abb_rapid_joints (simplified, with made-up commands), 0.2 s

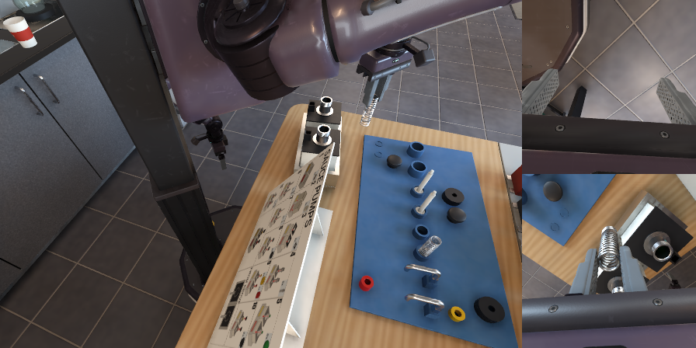R joints 116 31 -113 119 -71 15 79, 398 -99 1056, 0 0 -100, -99 -12 0, 24. L joints -38 4 16 68 -15 -31 -3, 60 330 544, 0 0 -100, 0 100 0, 110. Torso joints 810. Base. Camera -48 -532 1478, 20 59 -78, 93 -36 -3
T_ROB_R: MoveAbsJ [116.1,30.8,-113.4,118.6,-71.3,15.0,78.7], v10, fine, tool0;
T_ROB_R: g_MoveTo 23.5;
T_ROB_L: MoveAbsJ [-38.1,3.6,16.1,68.2,-14.7,-30.9,-3.0], v10, fine, tool0;
T_ROB_L: g_MoveTo 110.0;
Set_torso [810.3];
Set_base [0.0,0.0,0.0];

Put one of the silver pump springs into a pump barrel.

T_ROB_R: MoveAbsJ [114.3,20.5,-109.8,114.8,-70.5,16.0,86.1], v400, fine, tool0;
T_ROB_R: g_MoveTo 19.8;
T_ROB_L: MoveAbsJ [-38.2,3.5,16.1,68.4,-14.7,-30.9,-3.0], v10, fine, tool0;
Set_base [0.1,0.2,0.0];
